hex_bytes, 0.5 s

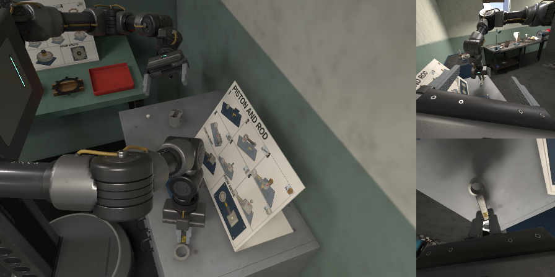R -32 857 387, -3 96 -29, 99 0 -11, 13. L -100 603 737, 2 7 -100, -94 35 0, 110. Camera 898, 3 75 66, 100 -4 0

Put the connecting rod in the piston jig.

7F38067B47FD80A83DFFF7D77E17E87FD7CC7E0000
